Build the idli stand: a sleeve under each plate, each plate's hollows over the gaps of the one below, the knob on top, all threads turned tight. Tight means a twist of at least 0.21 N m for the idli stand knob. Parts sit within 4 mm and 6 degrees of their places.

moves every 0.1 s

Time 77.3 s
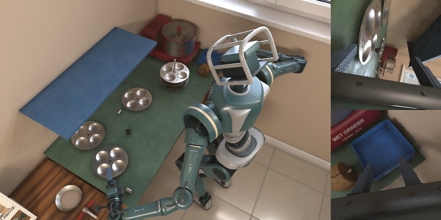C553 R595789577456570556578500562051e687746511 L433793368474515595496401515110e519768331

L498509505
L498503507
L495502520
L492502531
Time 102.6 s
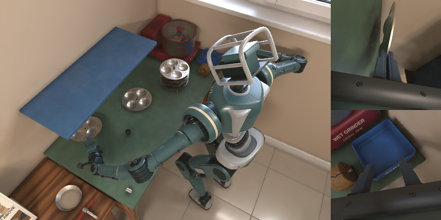C553 R595789577456571555578500562051e687746511 L396795421458516589493401514002e475741351

L501484501
L504470503501500500500
L520470514503500501500
L539482527504501501500
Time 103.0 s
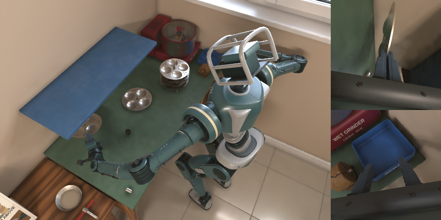C553 R595789577456571555578500562051e687746511 L397788422458516589493401514002e477735347

L550492535504502501500
L552494537504502501500
L553497538503501501500
L553497538502501501500
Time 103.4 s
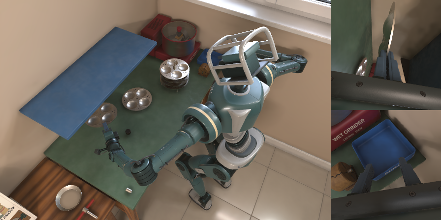C553 R595789577456571555578500562051e687746511 L420784438458510590495400508002e480730344

L553497538502501501500
L552498538502501501500
L551499539502501501500
L551499539502501501500
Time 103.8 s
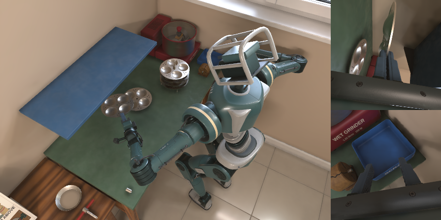C553 R595789577456571555578500562051e687746511 L442783454459507591495400506002e478733346

L552499539502501501500
L550499538502501501500e487527521
L545500535
L537499529501501502500
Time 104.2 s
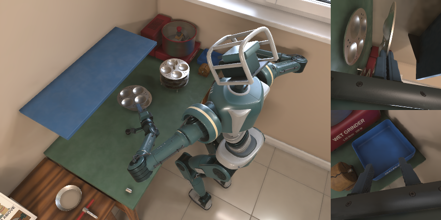C553 R595789577456571555578500562051e687746511 L461783467459505591496400504002e474744354

L523501517
hold
hold
hold
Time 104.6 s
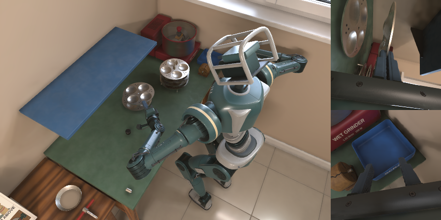C553 R595789577456571555578500562051e687746511 L468783473460505591497400504002e472749357

hold
L500499500
R500496500e500497500 L500496500e499496501
R500490500e500491500 L500489500e499490501
R500484500e500485500 L500482500e500484500
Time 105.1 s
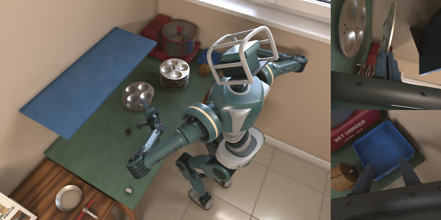C553 R595788577456571555578500562051e687744511 L468782473460505591497400504002e472747357

R500478500e500481500 L500477500e501480499
R500474500e500479500 L500474500e500477499
R500477500e500479500 L500477500e500479500
R500480500e500480500 L500480500e500481500
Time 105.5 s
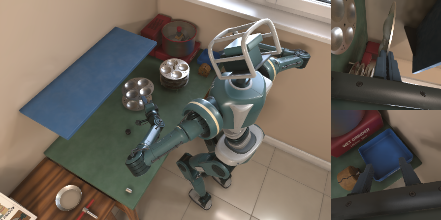C553 R595778577456571555578500562051e687736511 L468772473460504591497400504002e472738357

R500480500e500480500 L500481500e500481500
R500480500e500480500 L500480500e500481501
R500481500e500481500 L500479500e500481500
R500482500e500482500 L501481500e500482500
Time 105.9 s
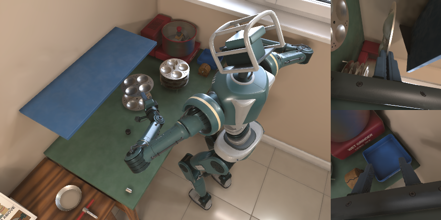C553 R595769577456571555578500562051e687728511 L468763473460505591497400504002e472730357

R500482500e500482500 L500482500e500482501
R500482500e500481500 L500482500e500482501
R500482500e500481500 L500481500e500482501
R500482500e500481500 L501481500e500482500
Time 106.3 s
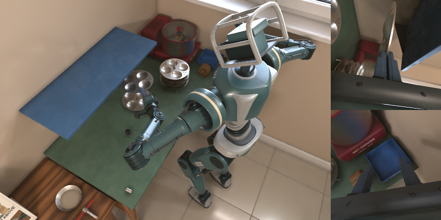C553 R595762577456571555578500562051e687720511 L468756473460504591497400504002e472722357

R500482500e500481500 L500481500e500482501
R500482500e500481500 L500482500e500482501
R500485500e500481500 L500485500e500484502
R500491500e500486500 L500492500e500489502
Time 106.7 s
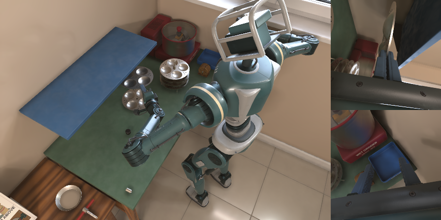C553 R595754577456571555578500562051e687712511 L468748473460504591497400504002e472714357

L500497500
hold
hold
hold
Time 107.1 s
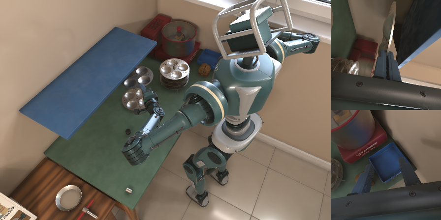C553 R595753577456571555578500562051e687710511 L468748473460505591497400504002e472713357

L502499502
L515499512501499500500
L530500524502499501500
L543501534
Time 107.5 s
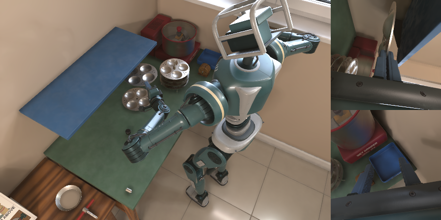C553 R595753577456571555578500562051e687710511 L476748480459503591498400502002e471719362

L549501540501501501500
L552501542501501501500e503545556
L551501542502501501500e509542560
L550502542e517540561
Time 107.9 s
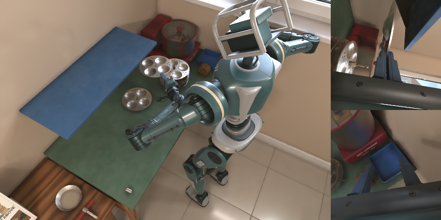C553 R595753577456571555578500562051e687710511 L497748497459501591499400501002e472738385

L550503542502500501500e524537560
L550505543e530533560
L547505543e533526556
L540506539501501501500e531519546
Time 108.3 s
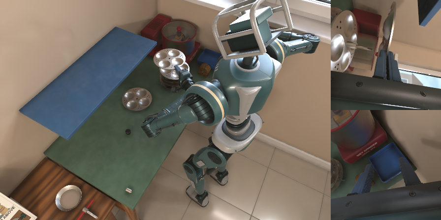C553 R595753577456571555578500562051e687710511 L515750512458500591499400500002e484752409

L531506531e526512535
L518504517e515506519
L507501505501500500500
hold
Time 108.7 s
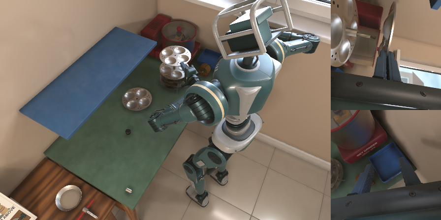C553 R595753577456571555578500562051e687710511 L523752521459499591500400499002e492755419

hold
L499505499
L499511498501500501500
L499513497
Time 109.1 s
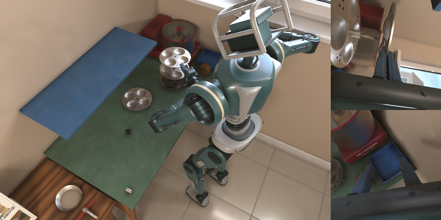C553 R595753577456571555578500562051e687710511 L523755520459498591501400498002e492756418

L499511498501501501500
L500509499
L500508500
L500506500
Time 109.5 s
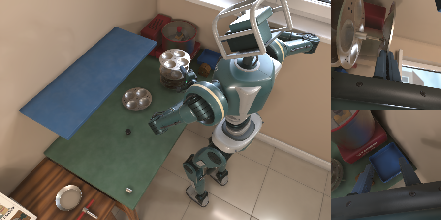C553 R595753577456571555578500562051e687710511 L523759520459497591501400498002e492756416

L500506500
hold
hold
hold
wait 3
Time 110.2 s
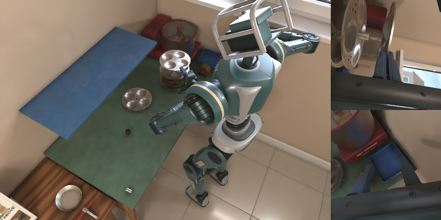C553 R595753577456571555578500562051e687710511 L523760520459498591501400498002e493757416

L500499500
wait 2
L500513500
L499527500e504503499
L500528500
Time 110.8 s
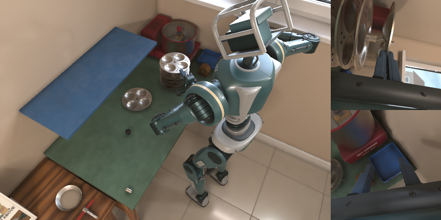C553 R595753577456571555578500562051e687710511 L523766520460497591501400497002e494757416

L500519500500500500518
L500510500
hold
hold
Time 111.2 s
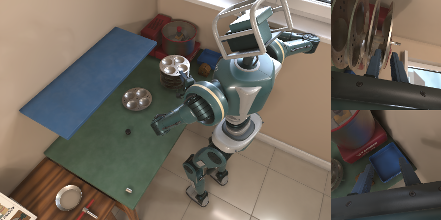C553 R595753577456571555578500562051e687710511 L523771520460497591501400497020e495758416

hold
hold
hold
R501502498500499499500 L507500485
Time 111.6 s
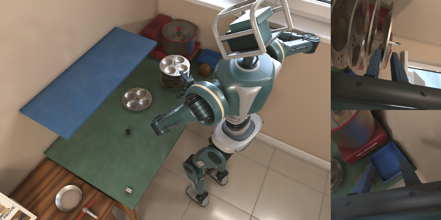C553 R595753577456571555578500562051e687710511 L523770520459497591501400497020e495758416

R502505496499498498500 L511501472499498498500
R503506494499498498500 L503504472497488490500
R503507494499498498500 L489505480496476482500e528516498
R504510493499498499500 L478508482494470475500e531515502
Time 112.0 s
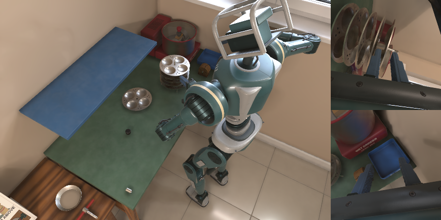C553 R596756575456573553576499565051e687710510 L522772509441510580483401500020e500763411

R505512491499498499500 L470511479492469472504e526512500
R505512490499498498500 L463513475492470469500
R505513489 L460513472492472468503
R507514488499499498500 L458513467493474466500
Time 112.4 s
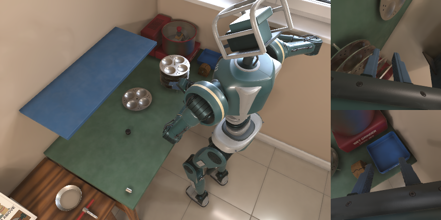C553 R599762570456574551575498566051e688710507 L506777499427549548442419496027e509767409

R508514488498499498500 L457513462494476465503
R508514488498498497500e503503491 L456512457497477465500
R508515488498499497500 L456511453498477465503
R508515488498499498500 L458510449500478467500e495498469
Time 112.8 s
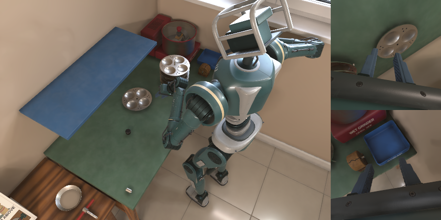C553 R602767566458577548574497568051e690711503 L490782483446580526416451478033e509768400

R509515488498499498500 L461507446503479470500e496497465
R510515488498499497500 L465506443505481474500e500497460
R510514488498500497500 L468504442505482478505e505497460
R511513489498500498500 L471503440506483482500e510495459
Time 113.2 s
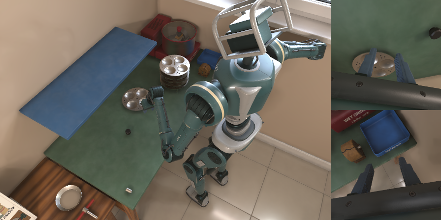C553 R606774560461580545573497569051e691711499 L474785456477595520414491449038e509767384

R511514489497500498500 L474502438506483485500e515494458
R512514489497500497500 L478502436507484488500e520493458
R512514489497501497500 L481501435506485491504e524492461
R513513489496501497500 L484502434506486494500e528491464
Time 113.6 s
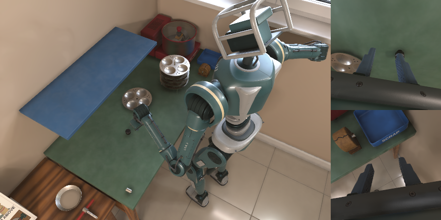C553 R611779556464583542573497568051e692710495 L465786430489596526427510432042e517764367

R513513490496501496500 L486501433505487496500e531490468
R514512490496501496500 L489502433505488498500e533490473
R515512490495502496500 L491503432504488499500e534490477
R515512490495502496500 L494504431504489500500e534490481
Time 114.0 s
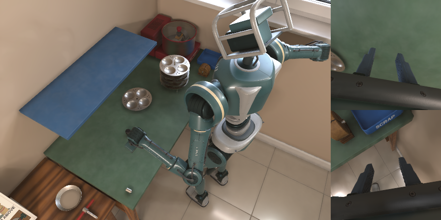C553 R617784551469588537574498567051e693708493 L461787402487594531440518422042e531760355

R514510492495502496500 L495504432503490502503e532490485
R513510492494502497500 L497506431502491503500e530490488
R511508493495503497500 L498508431502492503500
R510507494495503497500 L498510431501492504500
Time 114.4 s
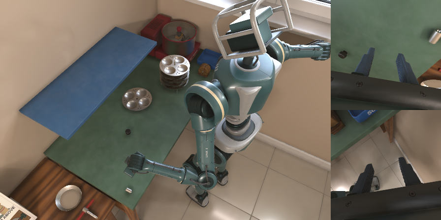C553 R622788548475591532576499564051e694707493 L460789373480592533450520416045e543756349

R509506495495502497500 L497512434501493505500
R507505496496502497500 L497514443500494505500
R505504496497502498500 L497514455500495504500
R503503498498501499500 L498509475
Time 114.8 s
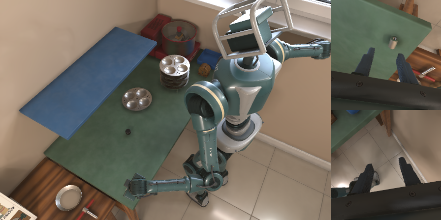C553 R625790547479594528578500562051e694706494 L458794353472590533455518413045e548753347

L499503491
hold
hold
L500501500
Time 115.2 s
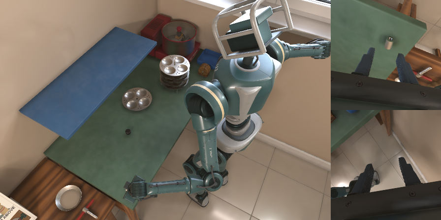C553 R625791546479594527578500562051e694705494 L458795350471590532455517412045e548753346

hold
L498506501500500500486
L494516504
L492525505
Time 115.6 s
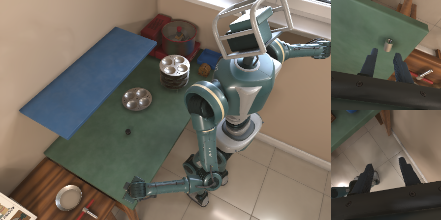C553 R625791546479594527578500562051e694705494 L457799351471590532455517412031e547754347

L492527505
L494523504
L495518504
L497512503
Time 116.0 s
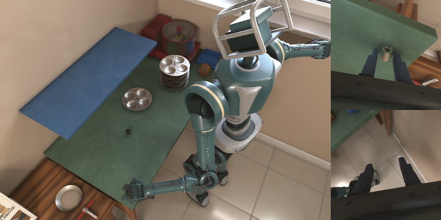C553 R625791546479594527578500562051e694705494 L454809353472590532455517412031e544756350

L499507502
L500503500
hold
hold
L500503500500500500484
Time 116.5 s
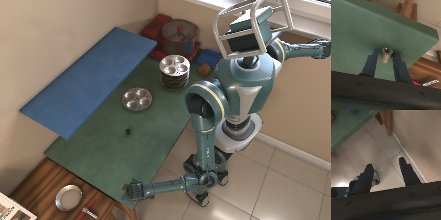C553 R625791547479594527578500562051e694705494 L454809353471590532455517412030e544756350

hold
L501502501501500499500
L501502502
hold
L501502502501500500493
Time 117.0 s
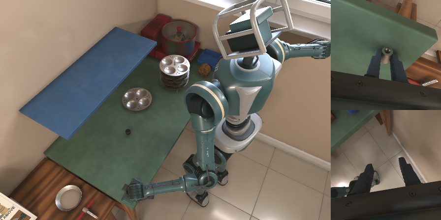C553 R625791546479594527578500562051e694705494 L454809352471590531455516412019e543756350

hold
L501502502501500499504
hold
hold
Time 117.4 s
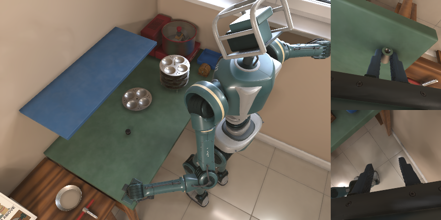C553 R625791546479594527578500562051e694705494 L454809352471590531455516412019e543756350

hold
hold
L501487502
L501473506502503500500
L502468523503516504500
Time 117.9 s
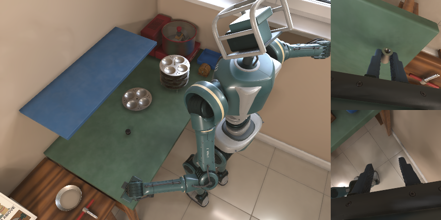C553 R625790546479594527578500562051e694705494 L454804354472590533454517413019e544755349

L506474544504529507500e499498497
L508480559504534509500
L509481566505535510500
L511482567504534512500
